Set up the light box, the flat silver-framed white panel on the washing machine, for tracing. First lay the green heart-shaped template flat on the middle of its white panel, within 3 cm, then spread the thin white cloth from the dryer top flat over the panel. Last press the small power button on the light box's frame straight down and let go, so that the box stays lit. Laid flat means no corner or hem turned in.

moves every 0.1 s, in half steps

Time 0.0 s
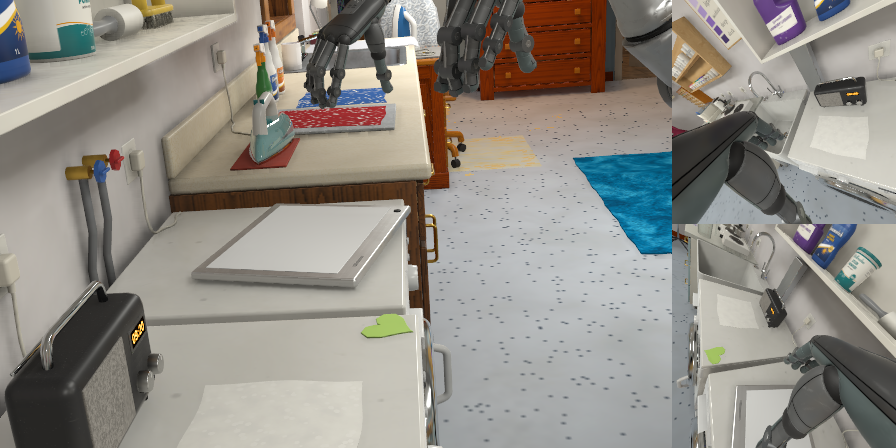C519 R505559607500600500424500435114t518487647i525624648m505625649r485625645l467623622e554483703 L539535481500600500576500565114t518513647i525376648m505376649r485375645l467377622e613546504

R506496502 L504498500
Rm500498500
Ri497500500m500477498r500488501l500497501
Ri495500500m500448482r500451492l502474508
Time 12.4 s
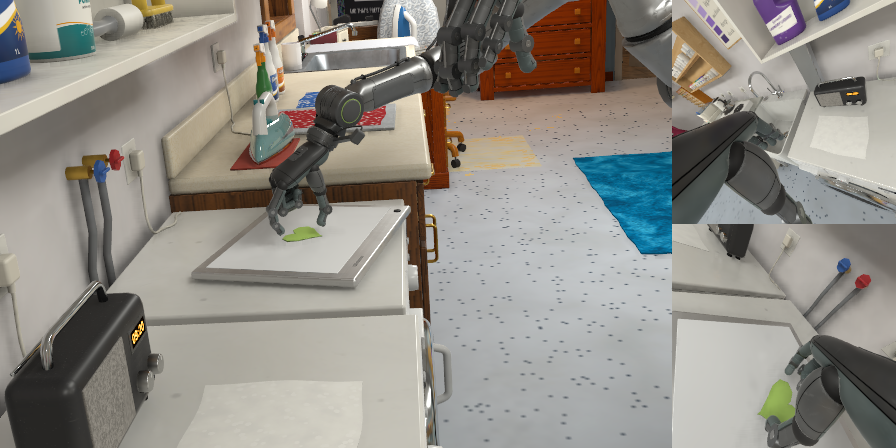C519 R473627639500600500409500458047t518511645i518600645m508552580r488550569l474548563e567556697 L539535481500600500576500565114t518513647i525376648m505376649r485375645l467377622e613546504

R513428462t498496503m500500507r501497505l501497504
R512440466t500499501m500500505r500499506l501498504
R509462478t501499501
hold
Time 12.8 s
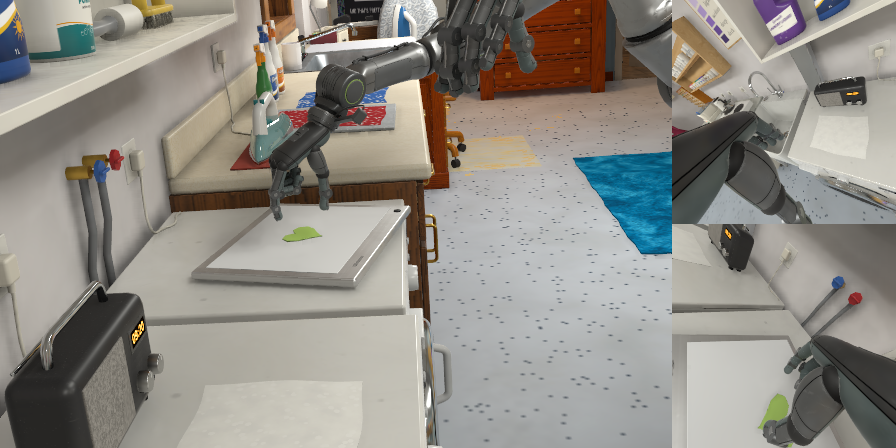C519 R474617633500600500409500458052t517508648i518605649m508551588r488547577l475545569e565552698 L539535481500600500576500565114t518513647i525376648m505376649r485375645l467377622e613546504

Rt500499500l500501501
Rr500500501l500501501
hold
Rl501500501
hold
hold
R504496500
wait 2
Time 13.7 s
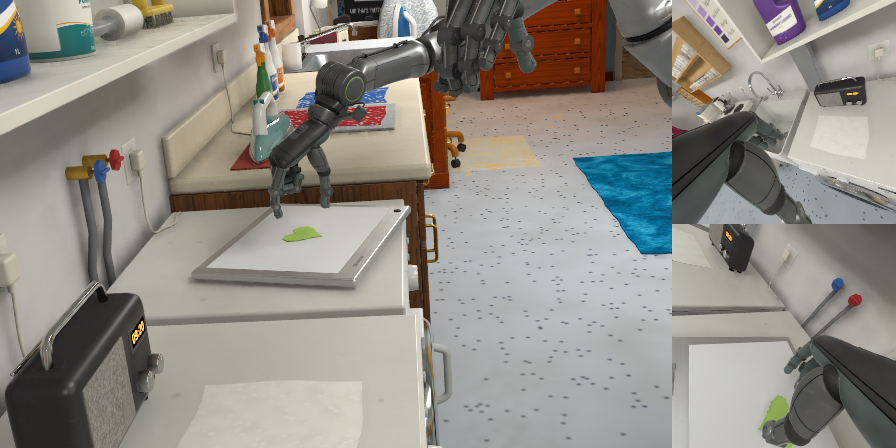C519 R474616633500600500409500458053t518507648i518605649m508551588r488547579l475546571e565551698 L539535481500600500576500565114t518513647i525376648m505376649r485375645l467377622e613546504

hold
Rt500499500i500501500m500500501
Rt500495501i502506501m499501514
Rt500488501i506509502m498514539
Rt500484500i508516500m499548556
Rt500486498i507510500m500564546
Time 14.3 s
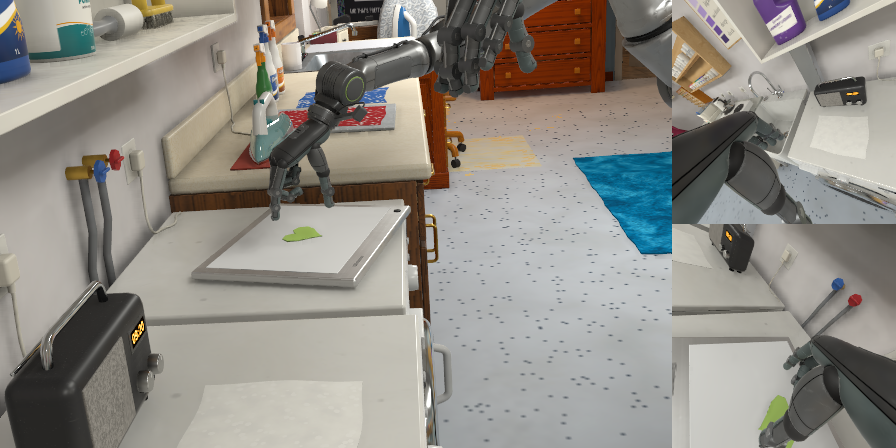C519 R474616633500600500409500458077t517495649i523616650m506564627r488547579l475546571e565551698 L539535481500600500576500565114t518513647i525376648m505376649r485375645l467377622e613546504

Ri505509498m502553521
Rm501529502
Rm501514499
hold
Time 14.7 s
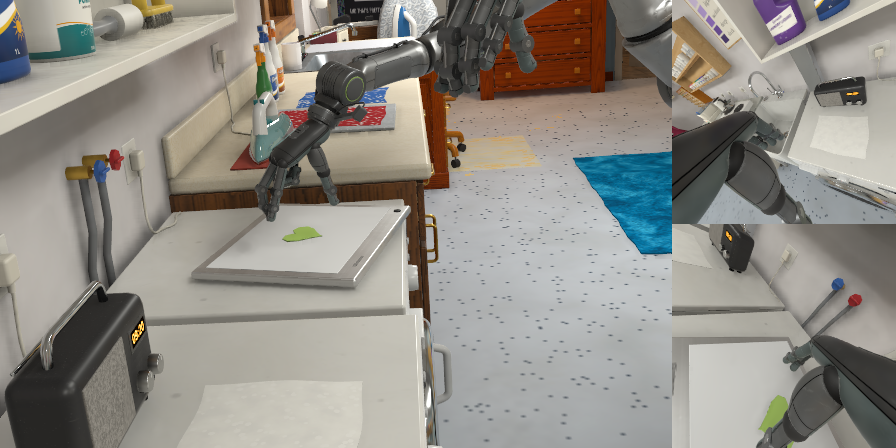C519 R474616633500600500409500458114t517488647i528624649m507620648r488547579l475546571e565551698 L539535481500600500576500565114t518513647i525376648m505376649r485375645l467377622e613546504

Rm500505501
hold
R504496491500498500500t500507501i500495501m500496500
R507496468500496500500t500510501i500492501m500491500
R509496437500492500500t500513501i500489501m500489500
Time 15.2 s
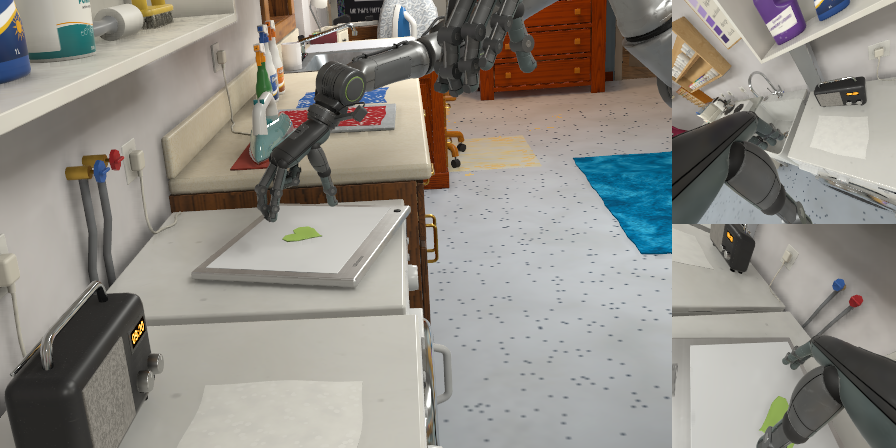C519 R475616632500600500410500457108t518493648i528619650m507621649r488547579l475546571e564552698 L539535481500600500576500565114t518513647i525376648m505376649r485375645l467377622e613546504

R511496403500488500500t500512500i500490500m500489500
R515496379500486500500t500511500i500490500m500489500
R517494362500484500500t500505500i500491499m500489500
R518494354500482500500t500505500i500497500m500495500
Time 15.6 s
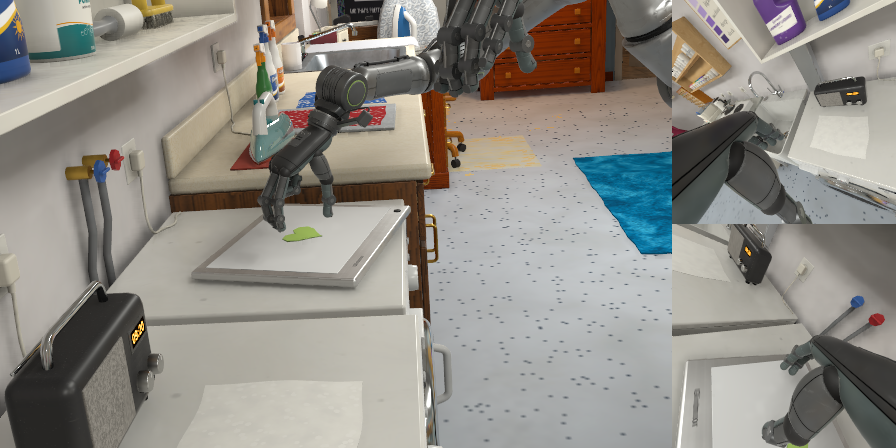C519 R476616614500600500413500451082t518507648i528606650m507606649r488547579l475546571e561562686 L539535481500600500576500565114t518513647i525376648m505376649r485375645l467377622e613546504

R517494352500482500500i500497500m500496500
R517494352500482500500i500499500m500499500
R517494352499484502500t501505500i500496500m500497500r500501498l500501498
R518496354499484502500t501500500i500499500m500499500r500501500l500501500
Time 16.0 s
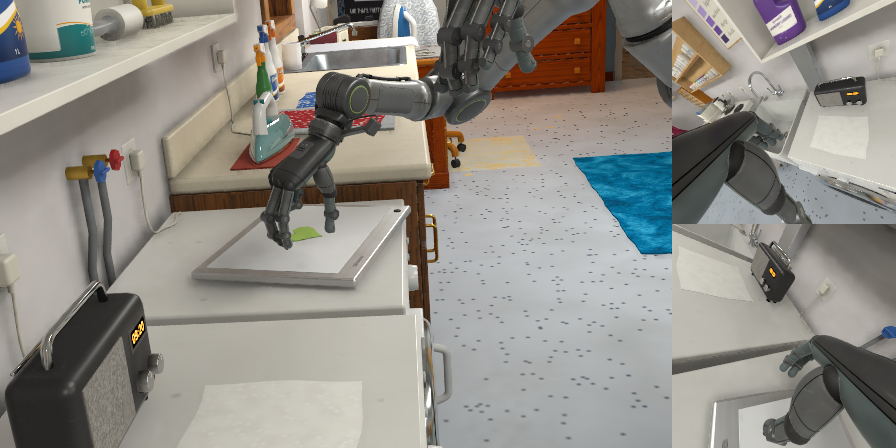C519 R479616590500600500418500442075t518510648i528603649m507603649r488548578l475546570e558575666 L539535481500600500576500565114t518513647i525376648m505376649r485375645l467377622e613546504

R518498354500482500500t500499500i500499500l500500501
R518500354500482500500r500500501
R519502352500482500500
R519504352499484502500
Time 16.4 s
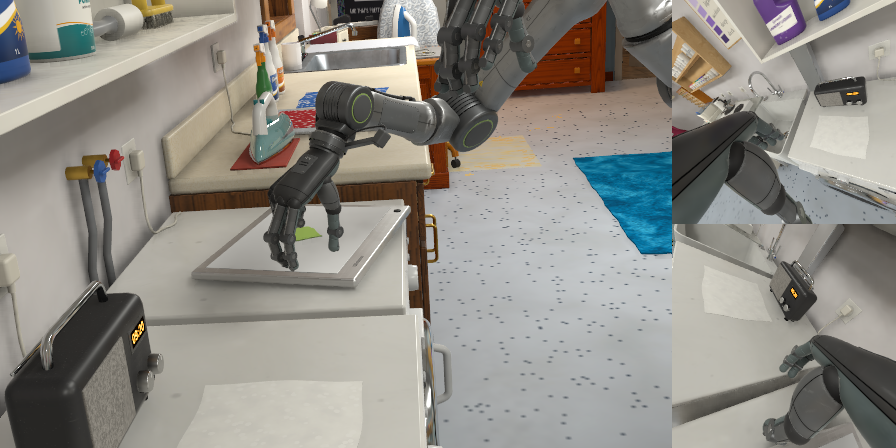C519 R481616566500600500425500434075t518509648i528602649m507602649r488548579l475546571e557582643 L539535481500600500576500565114t518513647i525376648m505376649r485375645l467377622e613546504

R518506354499486502500
R518508354499486502500
R517510353499486502500
R518512354499486502500
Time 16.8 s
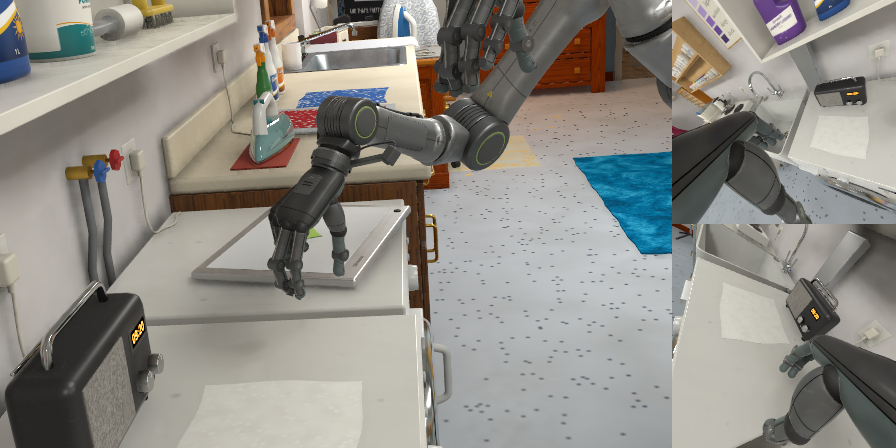C519 R483618541500600500430500428075t518509648i528602649m507602649r488548579l475546571e558585620 L539535481500600500576500565114t518513647i525376648m505376649r485375645l467377622e613546504

R518512354499486502500
R518514354497486501500
R518514356497486503500
R518514356497488503500
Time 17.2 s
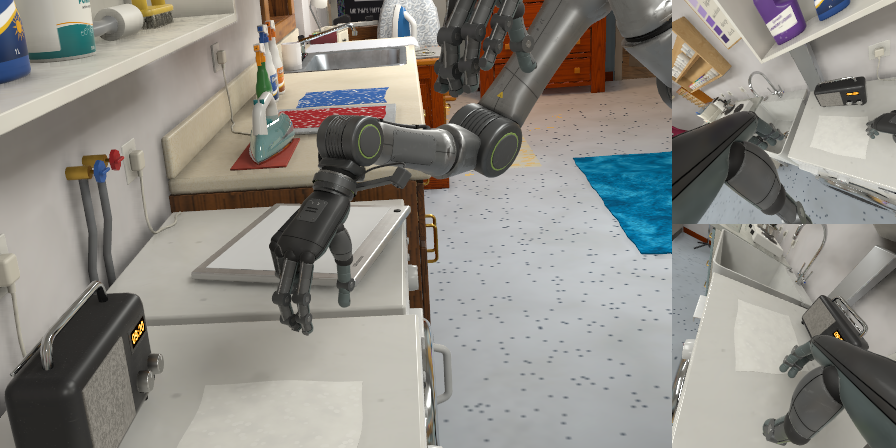C519 R486621517500600500436500423075t518509648i528602649m507602649r488548579l475546571e559583599 L539535481500600500576500565114t518513647i525376648m505376649r485375645l467377622e613546504

R518514360498488504500
R515512372498488504500
R514510398
R510506427499494502500
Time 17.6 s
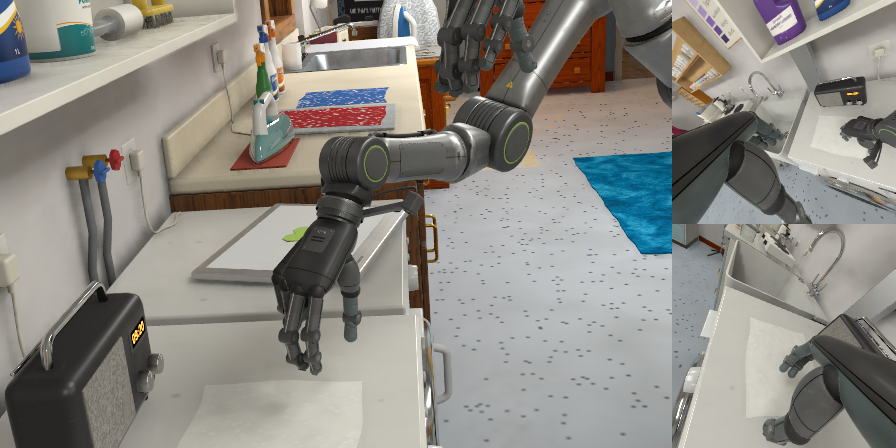C519 R488624495499600499442499419075t518509648i528602649m507602649r488548579l475546571e559575581 L539535481500600500576500565114t518513647i525376648m505376649r485375645l467377622e613546504

R508502460
R504498484497498501500
hold
hold
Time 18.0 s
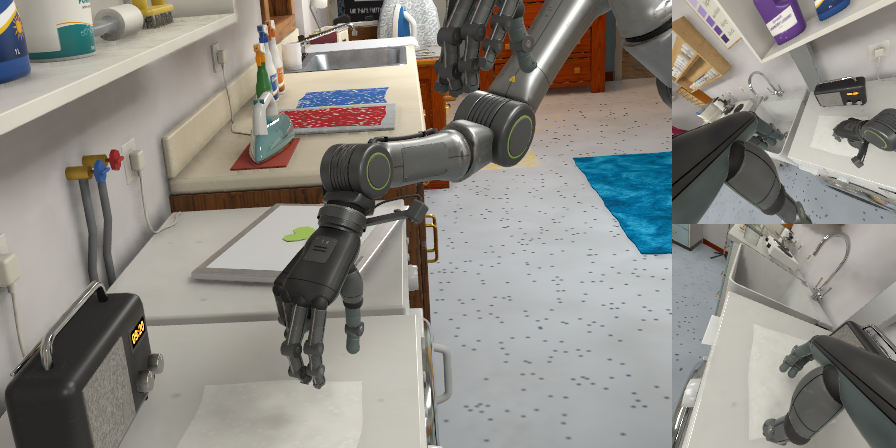C519 R488624490499600499443498418075t518509648i528602649m507602649r488548579l475546571e559573577 L539535481500600500576500565114t518513647i525376648m505376649r485375645l467377622e613546504

hold
R500520500493500506500
R496540498488500508500
R498552499487500510500
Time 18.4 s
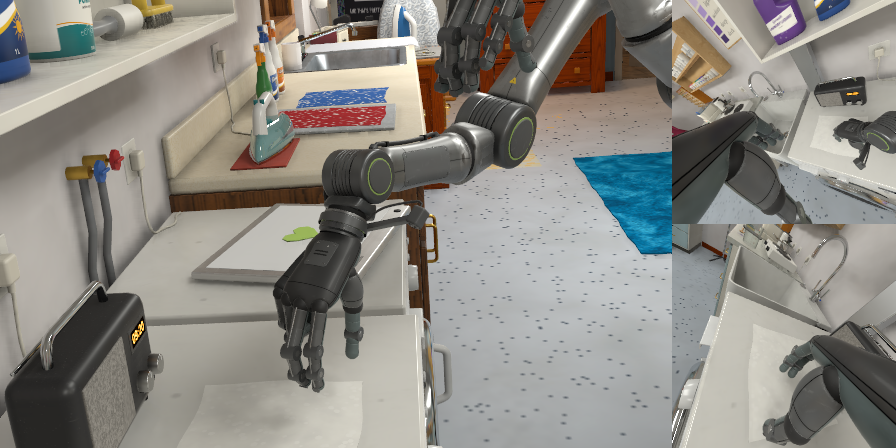C519 R488625490498600497443496418075t518509648i528602649m507602649r488548579l475546571e560574578 L539535481500600500576500565114t518513647i525376648m505376649r485375645l467377622e613546504

R498546499
R501538503494500504500
R499530508
R492518529497492501500
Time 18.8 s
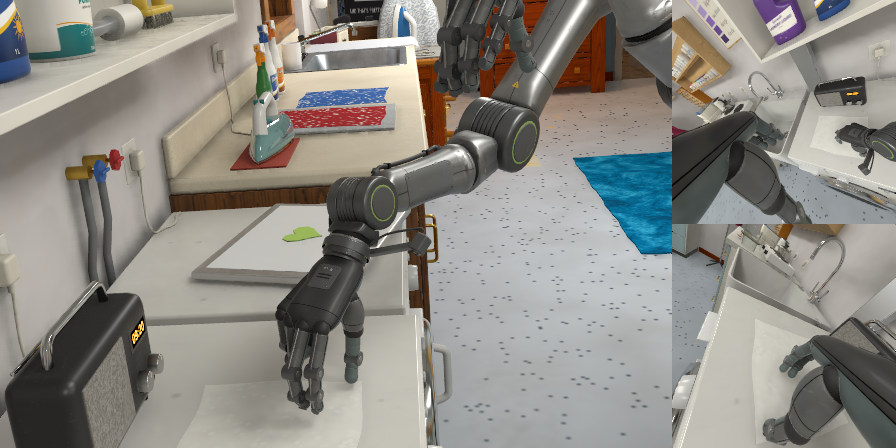C519 R487634490495599492444490418075t518509648i528602649m507602649r488548579l475546571e561576579 L539535481500600500576500565114t518513647i525376648m505376649r485375645l467377622e613546504

R485508552499484502500
R479504573500478500500
R474504585500476500500
R472504590500474500500
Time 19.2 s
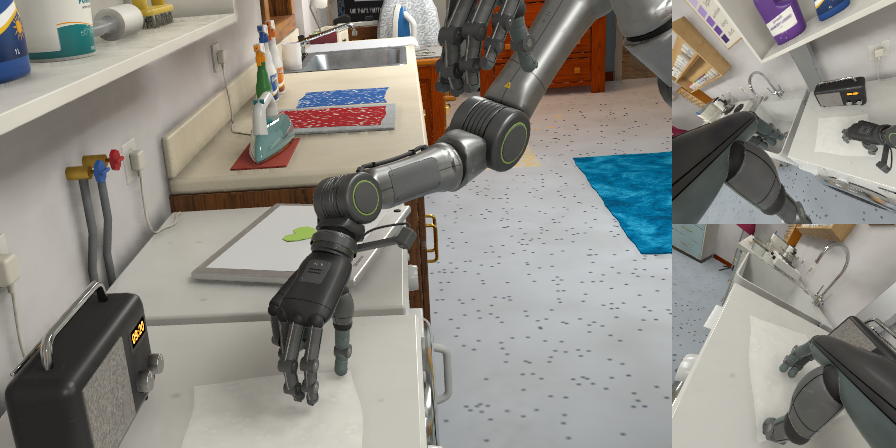C519 R484635499495599491452490413074t519510648i528602649m507602649r488548579l475546571e557577586 L539535481500600500576500565114t518513647i525376648m505376649r485375645l467377622e613546504

R469504591498474499500
R472504590498472499500
R472504590498472499500t498498500
R472504590500472500500t498497500
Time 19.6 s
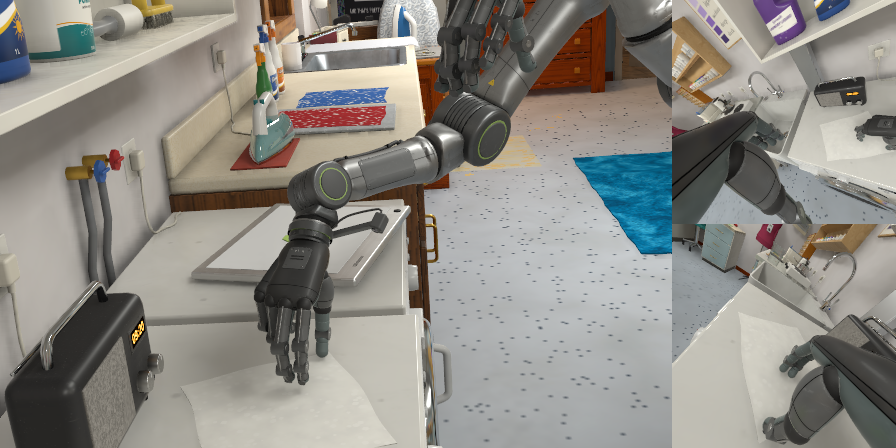C519 R479635511496599490464490407073t519511648i528602649m507602649r488548579l475546571e552576597 L539535481500600500576500565114t518513647i525376648m505376649r485375645l467377622e613546504

R472504590500474500500
R472504590498474499500
R473504588498474499500t498496500
R476504579500476500500
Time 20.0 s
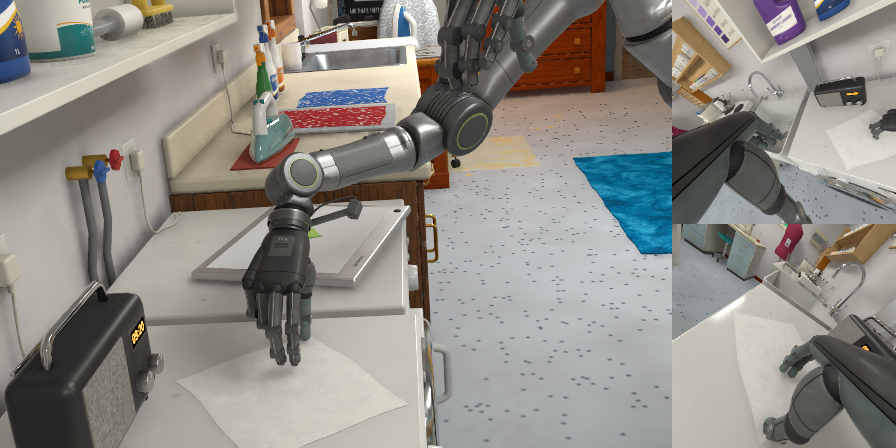C519 R474635525498600490478490403073t518511648i528602649m507602649r488548579l475546571e546572605 L539535481500600500576500565114t518513647i525376648m505376649r485375645l467377622e613546504

R482506566503482499500
R494508547512488498500t498495500
R502510533516494498500
R508510518516498498500
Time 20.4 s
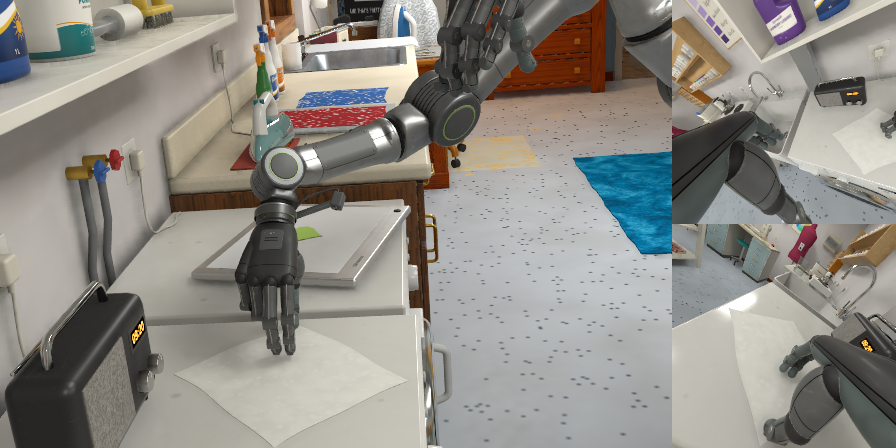C519 R471635536499600495488495401075t516509648i528602649m507602649r488548579l475546571e542569607 L539535481500600500576500565114t518513647i525376648m505376649r485375645l467377622e613546504

Rt500497500
hold
R507502503t501498500
Rt502502500i500499500m500498500l500500499
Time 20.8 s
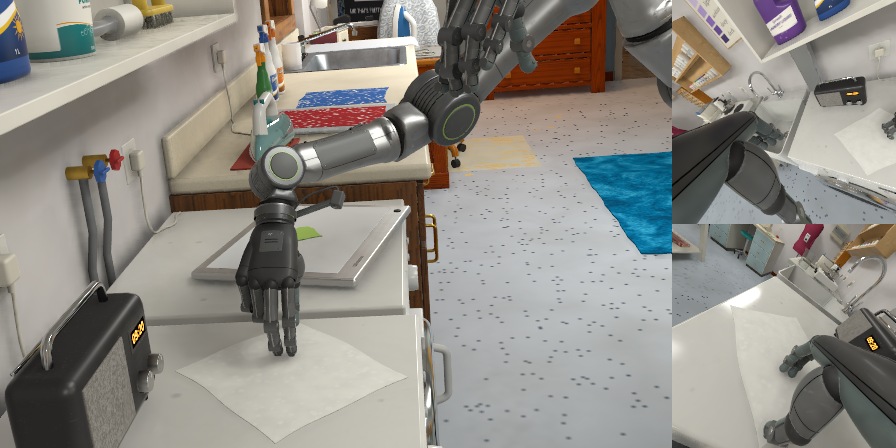C519 R471636537500600499488499401077t516507648i528602649m507603649r488548579l475546571e542568607 L539535481500600500576500565114t518513647i525376648m505376649r485375645l467377622e613546504

Rt502508500i500497500m500496500r500500497l500501498
Rt502511500i500495500m500495500l501500497
Rm500495500r500500496l501501497
Rt502509500i500495500m500495500r500500497l501501497
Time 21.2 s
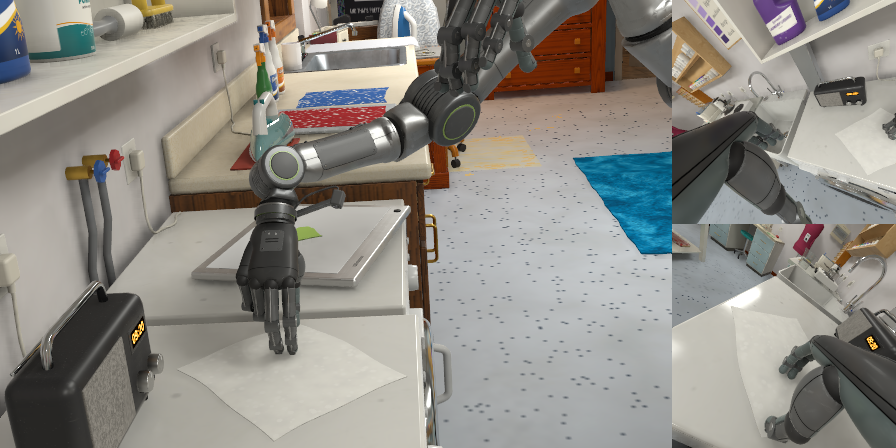C519 R471636537500600500488500401066t517514648i528598649m507598649r488548576l475547568e542569607 L539535481500600500576500565114t518513647i525376648m505376649r485375645l467377622e613546504

Rt501508500i500495500m500495500r500500497l501501497
Rt501507500i500495500m500495500r500500497l501501497
Rt501507499i500495499m500495499r500501497l500501497
Rt501507499i500495499m500495499r500501497l500500497
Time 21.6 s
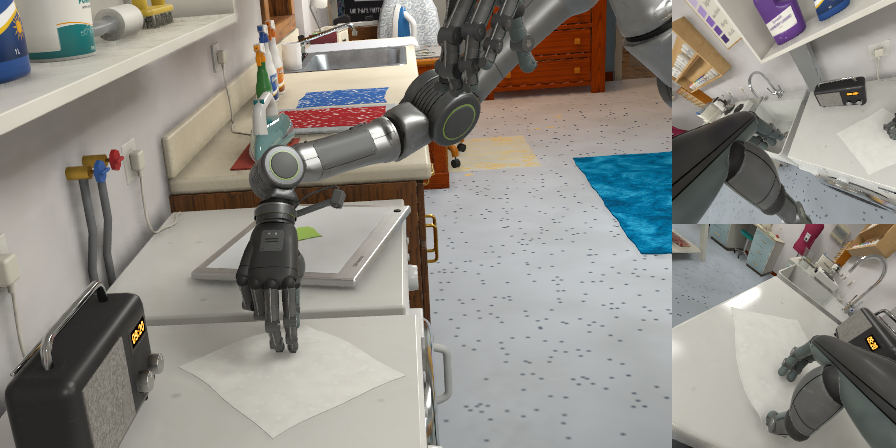C519 R471636537500600500488500401055t518520648i528593649m507593649r488548572l475548565e542568607 L539535481500600500576500565114t518513647i525376648m505376649r485375645l467377622e613546504

Rt501507499i500495499m500495499r500501497l500500497
Ri500496500r500501497l500501497
Rt500505500i500497500m500497500r500501497l500501498
Rt500504500i500497500m500497500l500501499
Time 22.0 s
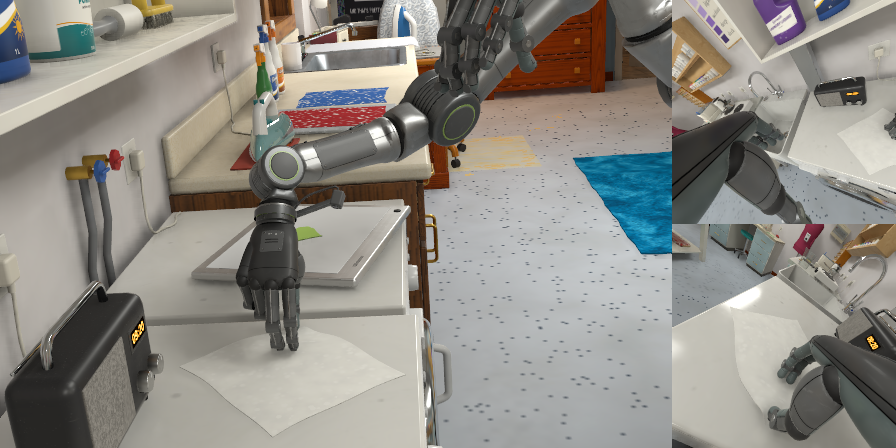C519 R471636537500600500488500401044t518525647i528588649m507588648r488550568l474549561e542568607 L539535481500600500576500565114t518513647i525376648m505376649r485375645l467377622e613546504

Rt500504500i500497500r499501498
Rt500504500i500497500m500497500r499502499
Rt500504500
Rt500505500i500497500m500497500
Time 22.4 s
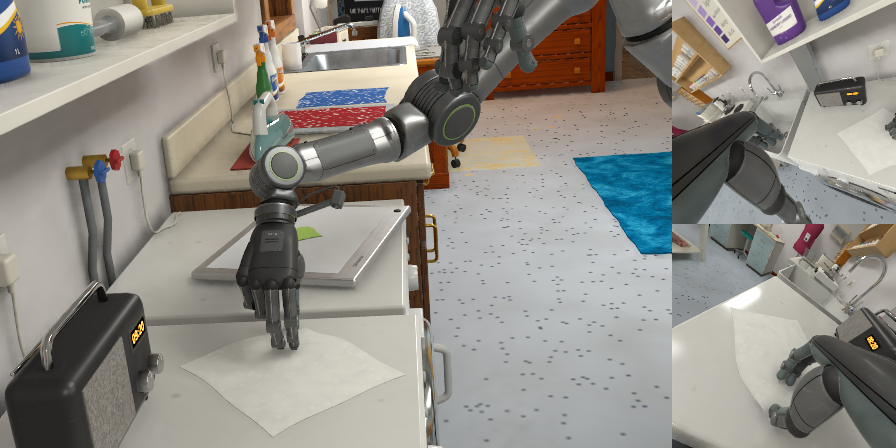C519 R471636537500600500488500401038t518528647i528585648m507584648r488551567l474549561e542568607 L539535481500600500576500565114t518513647i525376648m505376649r485375645l467377622e613546504

hold
Rt500504500i500497500m500498500
Rt501504499i500497500m500497500
hold
Rt500504500i500497500
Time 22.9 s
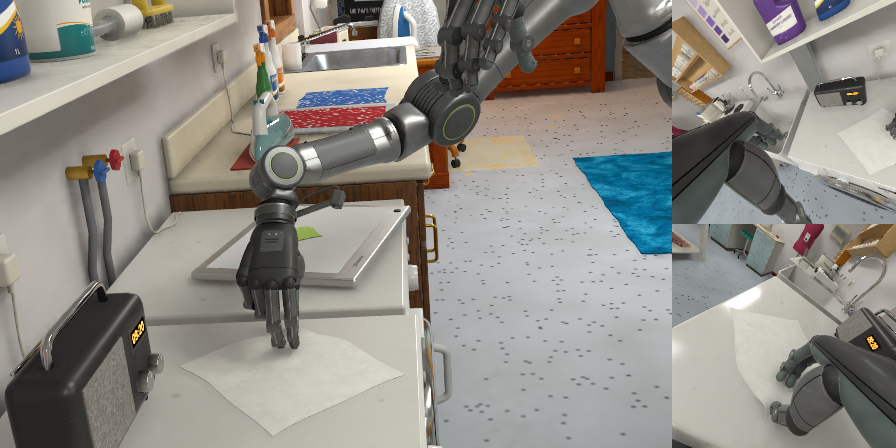C519 R471636537500600500488500401031t518532647i528581649m507581648r488551567l474549561e542569607 L539535481500600500576500565114t518513647i525376648m505376649r485375645l467377622e613546504

Rt500503500m500498500
Ri500498500
Rt500503500i500497500m500498500
Rm500498500
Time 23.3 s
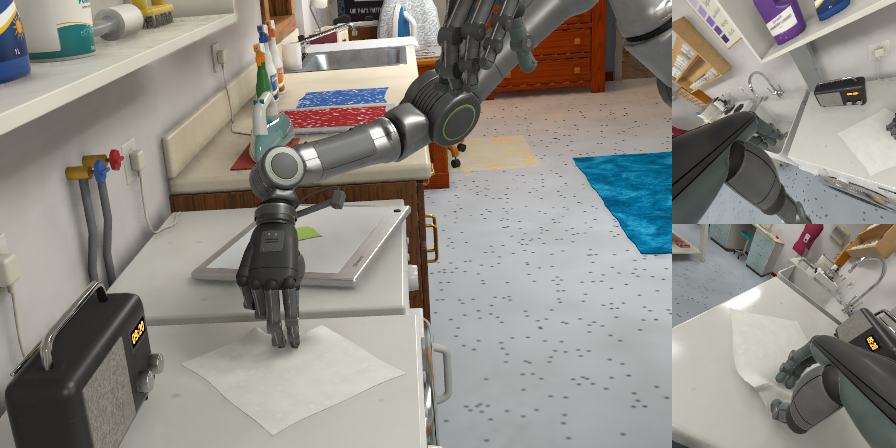C519 R471636537500600499488499401025t518535647i528579649m507578648r488551567l474549561e542569607 L539535481500600500576500565114t518513647i525376648m505376649r485375645l467377622e613546504

Rt500503500m500498500
Rt500503500i500497500m500498500
Rm500498500
Rt500503500i500497500m500498500
Ri500497500m500497500
Rt500503500
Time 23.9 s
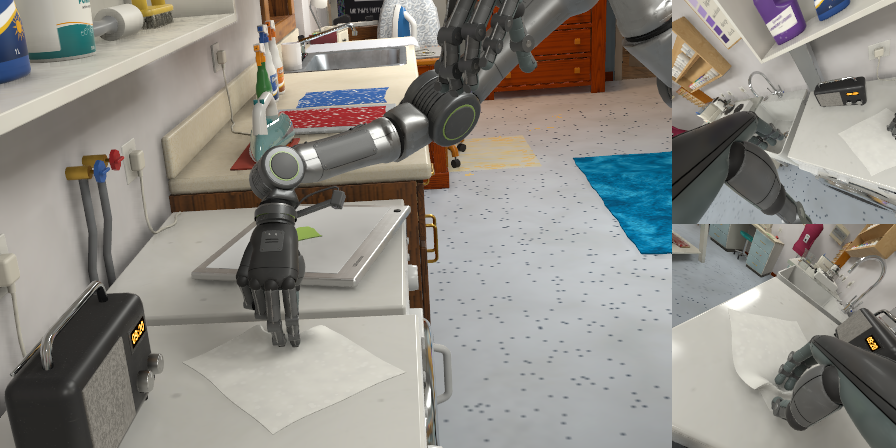C519 R471636537500600499488499401018t518539647i528575649m507575648r488551567l474549561e542569607 L539535481500600500576500565114t518513647i525376648m505376649r485375645l467377622e613546504

Ri500497500m500497500
Rt500503500
Rt500503499i500497499m500497499
Rt500503499
Ri500498500m500498500
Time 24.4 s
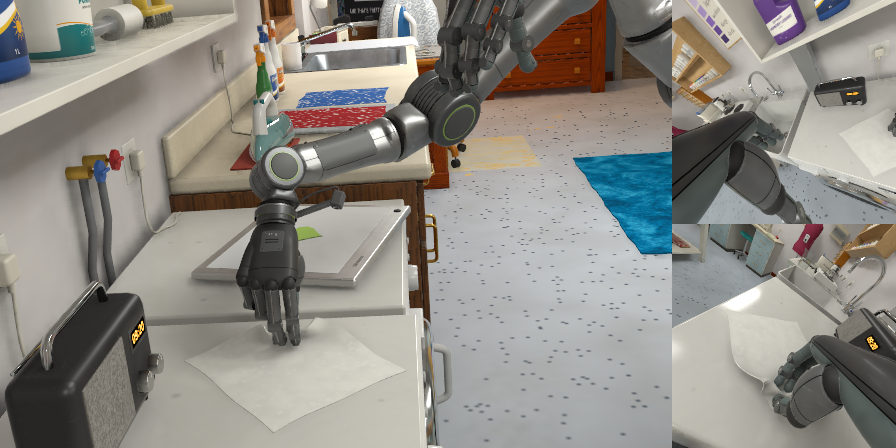C519 R471636537500600499488499401010t519543646i528571648m507571647r488551567l474549561e542569607 L539535481500600500576500565114t518513647i525376648m505376649r485375645l467377622e613546504

Rt500502500
hold
Ri500499500m500499500
Rt500502500i500498500m500498500
hold
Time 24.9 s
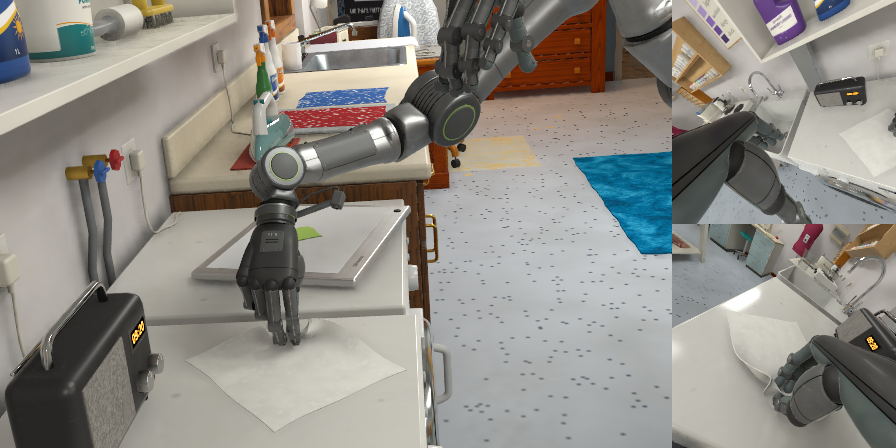C519 R471636537500600499488499401007t519545646i528569648m507570648r488551567l474549561e542569607 L539535481500600500576500565114t518513647i525376648m505376649r485375645l467377622e613546504

Rt500502500m500498500
Rt500502500i500498500m500498500
Rt500503499
R506498502i500498499m500498499
R506488502t500503499i499498499m500497499
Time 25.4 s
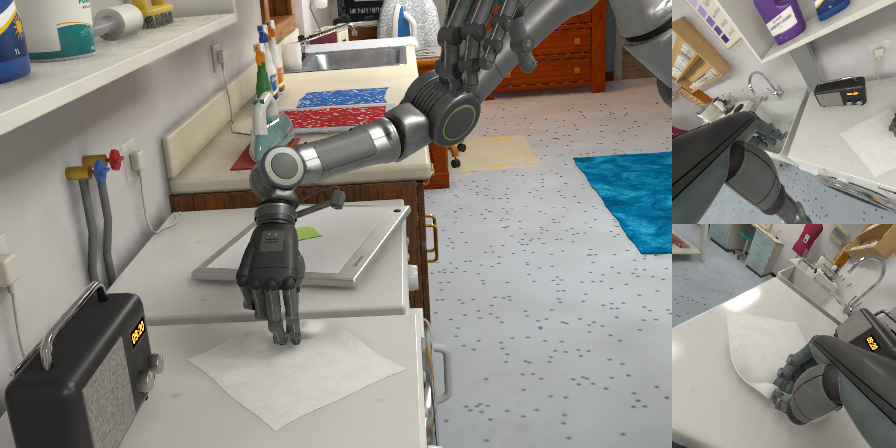C519 R471636537500600499488499401003t519547646i528567648m507568648r488551567l474549561e542569607 L539535481500600500576500565114t518513647i525376648m505376649r485375645l467377622e613546504

R505476504
R505460509
R508446518m500499500
R509432530i500499500
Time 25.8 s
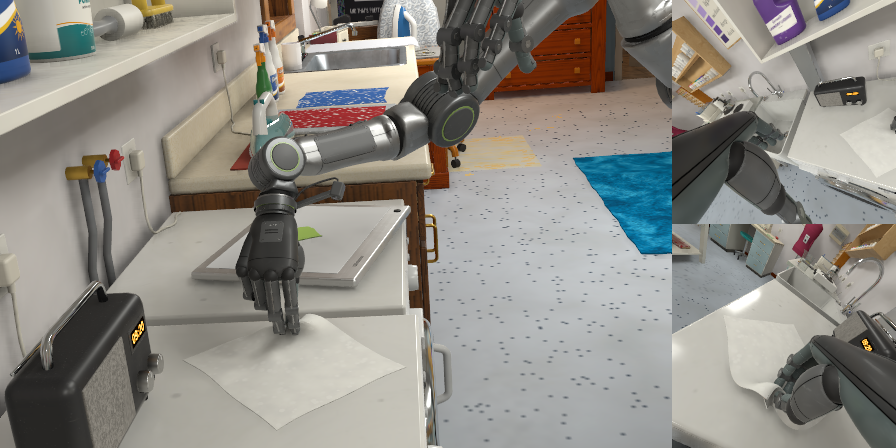C519 R472632538500600499488499401001t519548646i527567648m507566648r488551567l474549561e542570610 L539535481500600500576500565114t518513647i525376648m505376649r485375645l467377622e613546504

R507422535
R508426533
R507440526
R507464516
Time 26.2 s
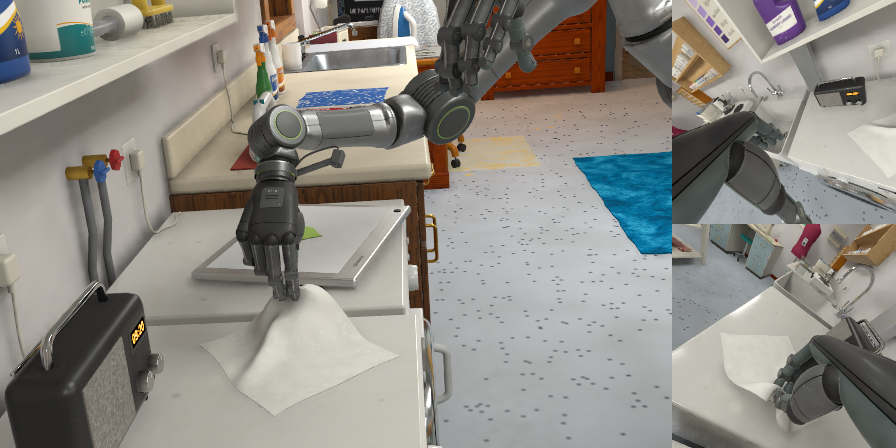C519 R472620544499600499488499401001t519548646i527567648m507566648r488551567l474549561e542570618 L539535481500600500576500565114t518513647i525376648m505376649r485375645l467377622e613546504

R503482508
hold
hold
hold
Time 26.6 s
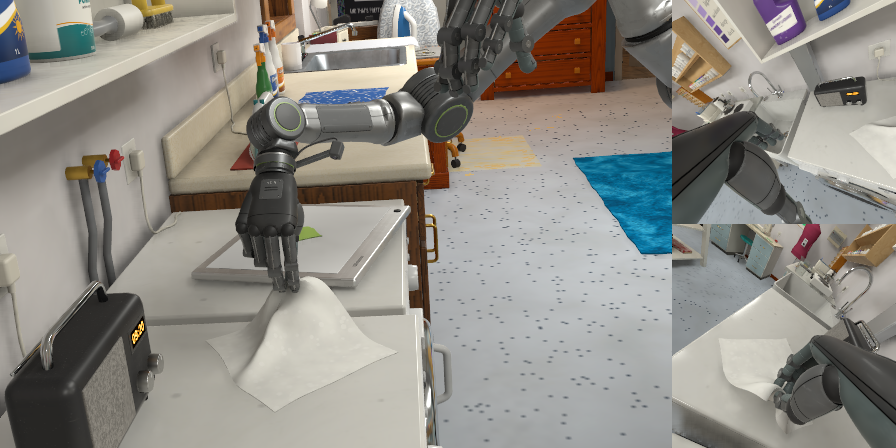C519 R472618545500600499488499401001t519548646i527567648m507566648r488551567l474549561e541569619 L539535481500600500576500565114t518513647i525376648m505376649r485375645l467377622e613546504

hold
R510492523498500499500
R514486551497500501500
R519484586496502500500
R523482609495502502500
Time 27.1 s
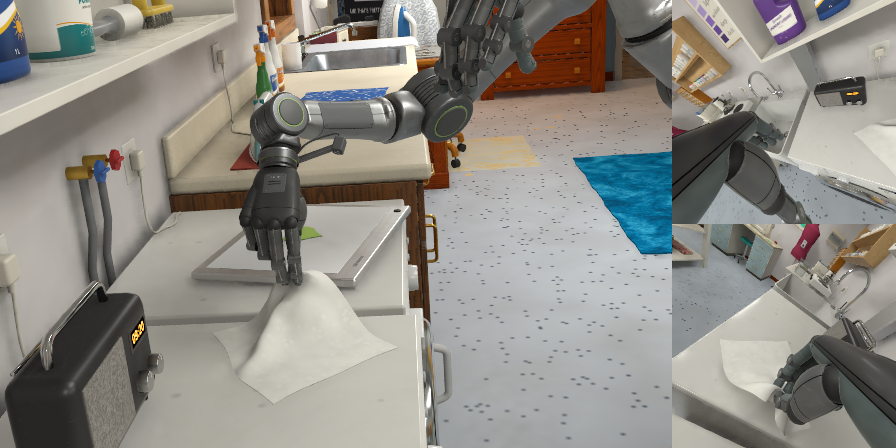C519 R474617551500600498488498401001t519548646i527567648m507566648r488551567l474549561e542571627 L539535481500600500576500565114t518513647i525376648m505376649r485375645l467377622e613546504

R524486622496504500500
R524490626
R520496627499504497500
R517498628501504498500
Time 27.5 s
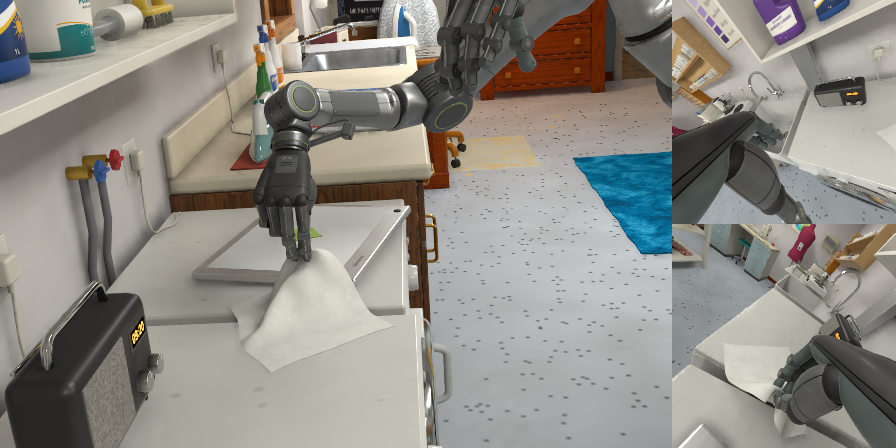C519 R477615571499600496486496401001t519548646i527567648m507566648r488551567l474549561e546571648 L539535481500600500576500565114t518513647i525376648m505376649r485375645l467377622e613546504

R513498628i500498500
R511498632500504500500
R507498630t500502500
R505498632500504500500m500499500
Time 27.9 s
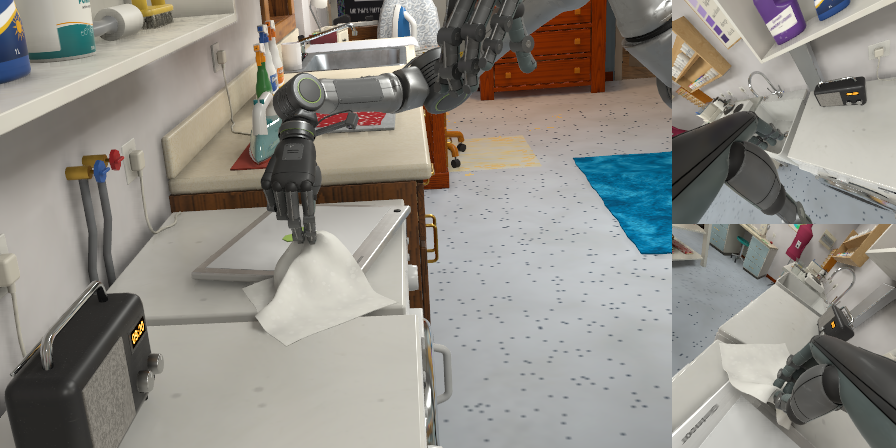C519 R478616590499600496484496401001t519547646i528566649m507566648r488551567l474549561e550565667 L539535481500600500576500565114t518513647i525376648m505376649r485375645l467377622e613546504

R501496630
R498496631501504498500t500503499i500498499m500498499
R497496630
R495498630501504498500
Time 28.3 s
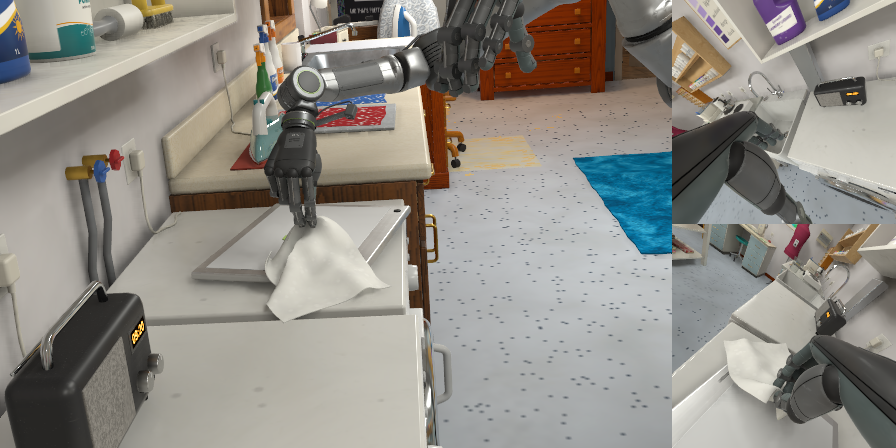C519 R478615614499600496482496402001t519548646i528566649m507566648r488551567l474549561e553557683 L539535481500600500576500565114t518513647i525376648m505376649r485375645l467377622e613546504

R493498629500504500500m500498499
R493498629
R492500626
R492502620
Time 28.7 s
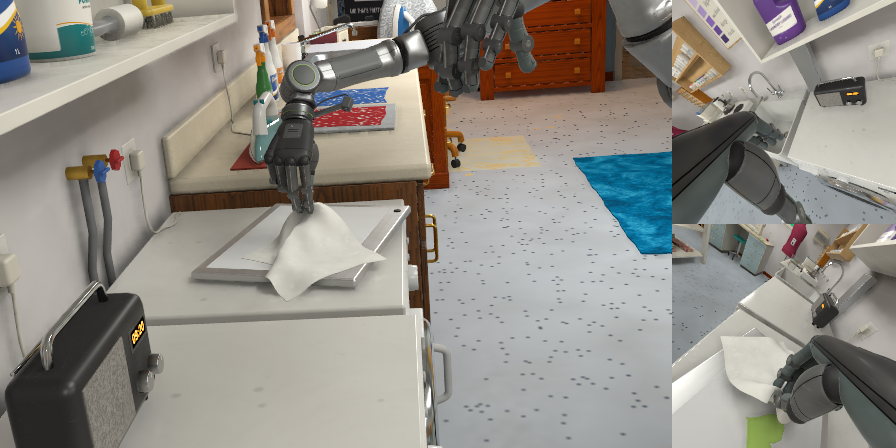C519 R476616636499600496480496402001t519548646i528566648m507566648r488551567l474549561e556548692 L539535481500600500576500565114t518513647i525376648m505376649r485375645l467377622e613546504

R492512605
R494520588
R496530574500502500500
R497536566
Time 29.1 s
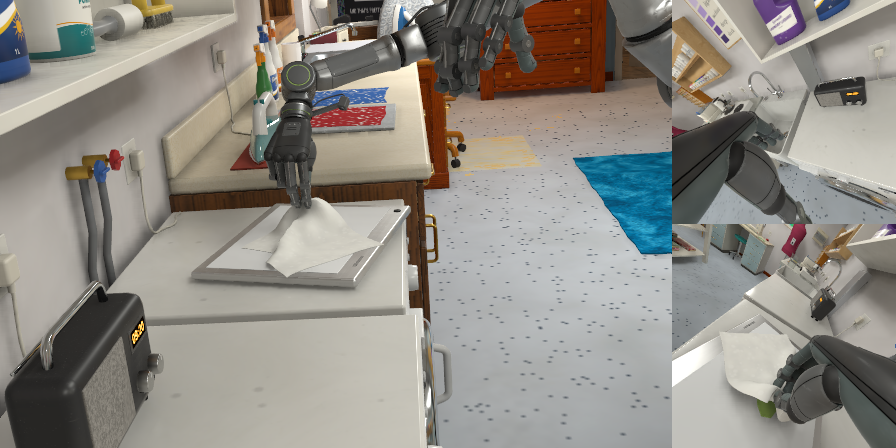C519 R475619652499600495480495402001t519548646i528566648m507566648r488551567l474549561e556546695 L539535481500600500576500565114t518513647i525376648m505376649r485375645l467377622e613546503

R497542561499500502500
R498542558499500502500
R499538549
R499532539
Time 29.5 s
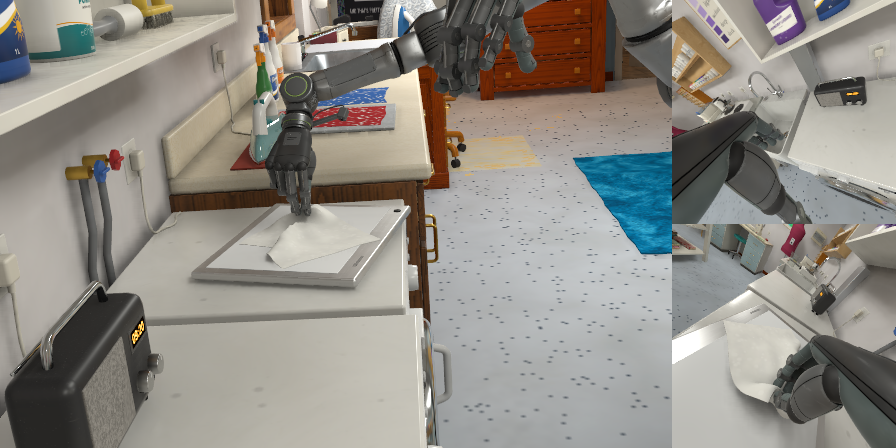C519 R474626661499600494480494402001t519548646i528566648m507566648r488551567l474549561e555548692 L539535481500600500576500565114t518513647i525376648m505376649r485375645l467377622e613546503

R501526530
R501524524
R502516516
hold
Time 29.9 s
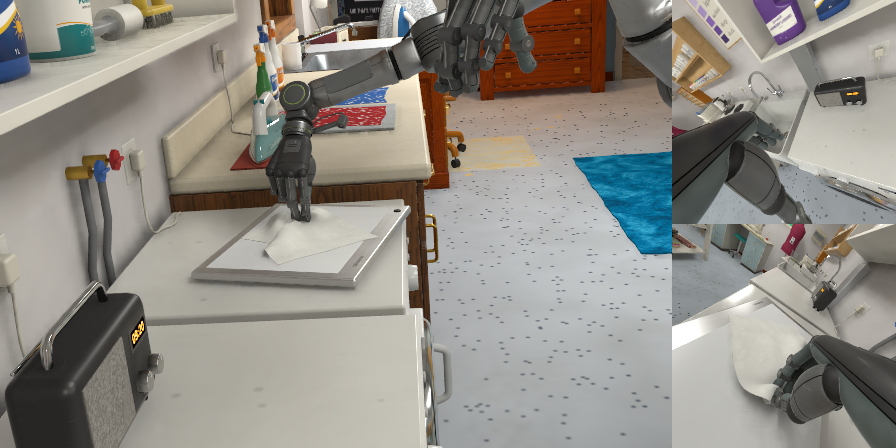C519 R473630666499600494480494402001t519547646i528566648m507566648r488551567l474549561e553550688 L539535481500600500576500565114t518513647i525376648m505376649r485375645l467377622e613546503

hold
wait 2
Rt500501500i500499500m500499500r500499500
R504498500500500500500t499494501i500505501m500506501r500500503l501499502
Rt499485502i500512501m500513501r501496507l501498507
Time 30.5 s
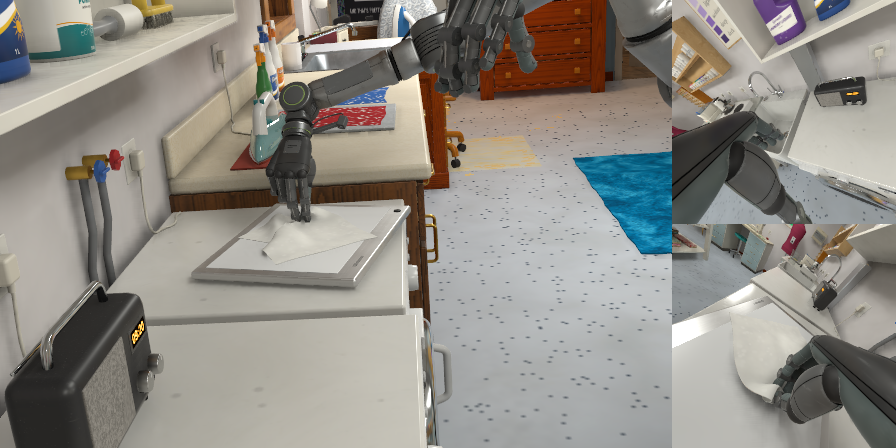C519 R473631666499600495480494402001t519548646i528567649m507566648r488551567l474549561e553550688 L539535481500600500576500565114t518513647i525376648m505376649r485375645l467377622e613546504

R504498502497500501500t499482502i500515501m500515501r500498506l501498509
Rt499482502i500514500r500499504
R503500503495500502500t500484501i500506500r500500502l500499504
R505500504493500501500t500487501i500501500r500500502
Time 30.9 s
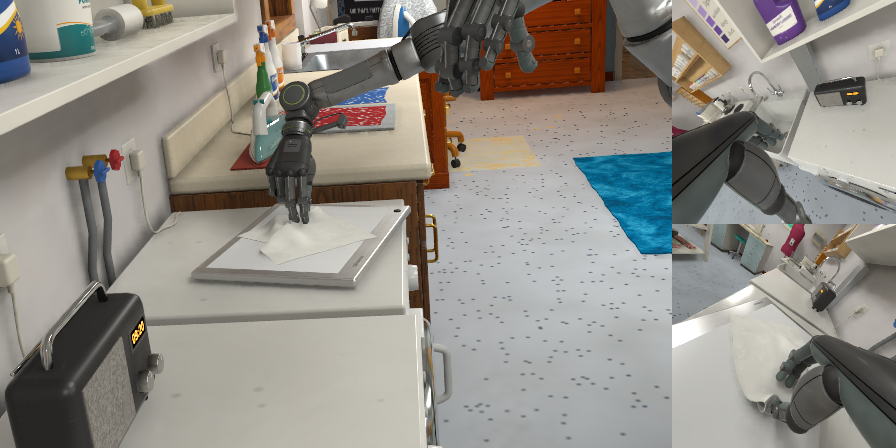C519 R473630666499600493480493402029t518534647i528582649m507581649r488549574l475547569e553550687 L539535481500600500576500565114t518513647i525376648m505376649r485375645l467377622e613546504

R505502504491500501500t500489501r500500502
R505500504490500503500t500491501r500500502
R504502506490502503500r500500503
R505502519493508501500t500494501i500499500m500499500
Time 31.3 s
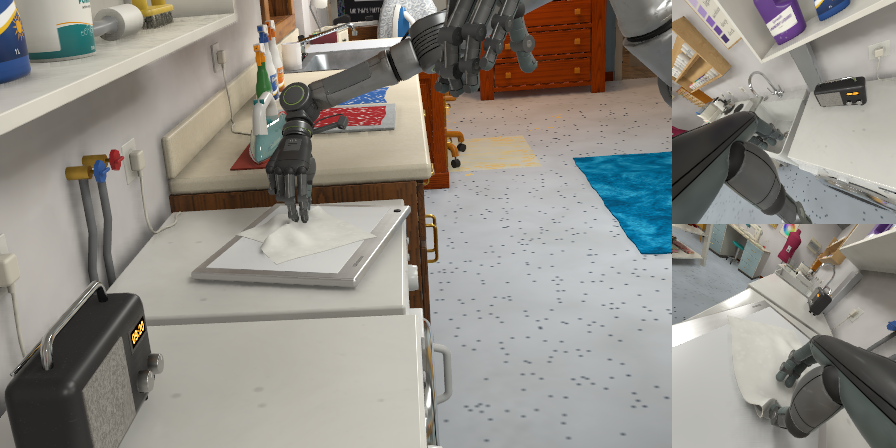C519 R473630667497599488480488403036t518528647i528582649m507581649r488548577l474546571e552550686 L539535481500600500576500565114t518513647i525376648m505376649r485375645l467377622e613546504

R506504533496516500500t500503500i500497499m500497499r500500501l500500499
R507504546498522499500t500507500i500495499m500496499r500500496l501500497
R509504551498526499500r500500496
R509502553499526502500t500495502i500503501m500503501r500500501l500500501
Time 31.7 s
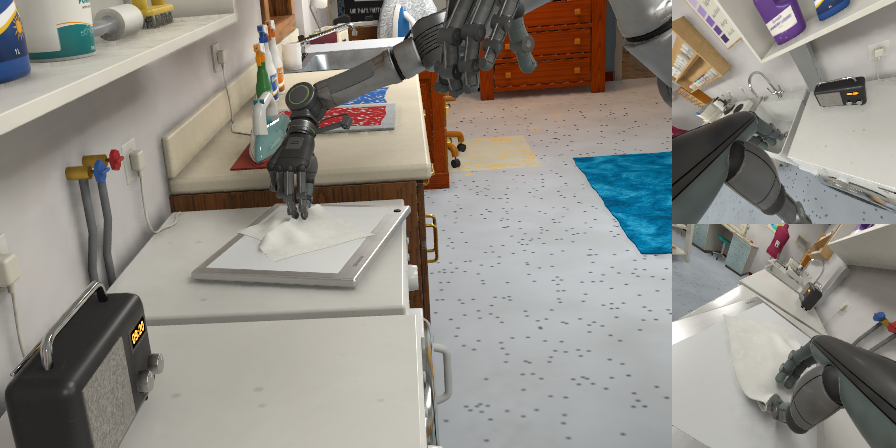C519 R473630673496599487470486405022t518537646i528577648m507578648r488548575l475546568e554550689 L539535481500600500576500565114t518513647i525376648m505376649r485375645l467377622e613546504

R509500553499526502500t499491502i500504501m500504501r500500502l500500502
R507500551499526502500t499488503
R507500551500524500500t499488502r500500502l500500501
R508494540500520500500t500488502
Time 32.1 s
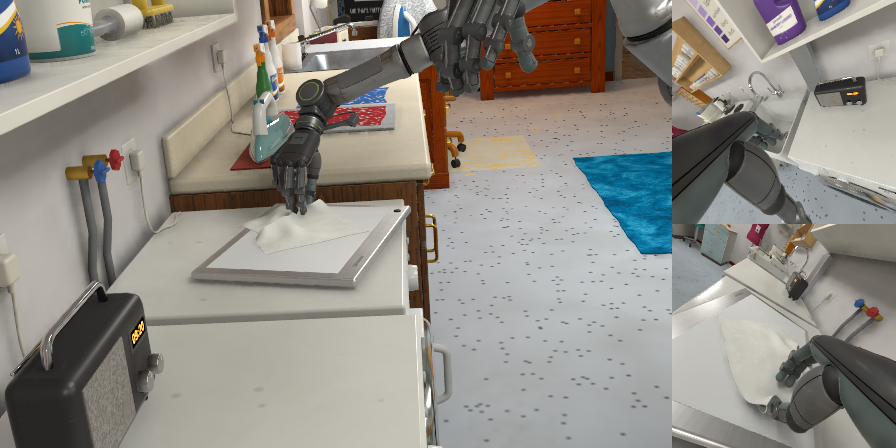C519 R473630680494599487459486410029t518535647i528581649m507582649r488548577l475546570e558548695 L539535481500600500576500565114t518513647i525376648m505376649r485375645l467377622e613546503

R508486529t500489502
R508472512t500490502
R511454500t500494501
R515430484t500502500
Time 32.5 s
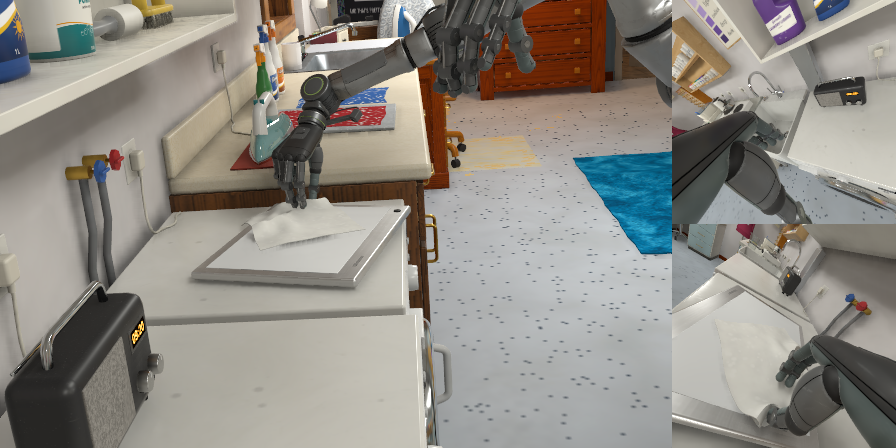C519 R473628685494599488453486413040t518523649i528581649m507582649r488548579l474546571e562545700 L539535481500600500576500565114t518513647i525376648m505376649r485375645l467377622e613546503

R522414477t500506499
R523414475t500507499
R522428479t500505499
R515454484
